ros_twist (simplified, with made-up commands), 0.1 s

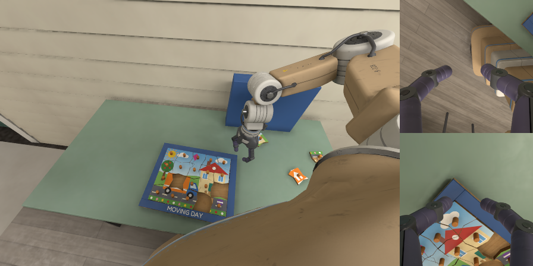R 281 -355 73, 0 1 -100, -100 3 0, 34, tips 0 -26 146, 0 25 147. L 319 288 327, 0 -1 -100, -4 -100 1, 35, tips 0 26 146, 0 -26 146. Base. Head -31 52. Camera 85 -40 628, 53 -32 -78, -52 -85 0

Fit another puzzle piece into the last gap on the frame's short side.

right_twist: {linear: {x: 0.048, y: -0.258, z: 0.003}, angular: {x: 0.02, y: 0.01, z: -0.33}}
right_gripper: {position: 0.035}
right_thumb: {thumb_x: 0.000, thumb_y: 0.000, thumb_z: 0.000}
right_index: {index_x: 0.000, index_y: 0.000, index_z: 0.000}
left_twist: {linear: {x: -0.001, y: -0.003, z: 0.001}, angular: {x: 0.00, y: 0.00, z: 0.00}}
left_gripper: {position: 0.036}
left_thumb: {thumb_x: 0.000, thumb_y: 0.000, thumb_z: 0.000}
left_index: {index_x: 0.000, index_y: 0.000, index_z: 0.000}
cmd_vel: {linear: {x: 0.000, y: 0.000}, angular: {z: 0.00}}
head: {pan: 0.00, tilt: 0.00}
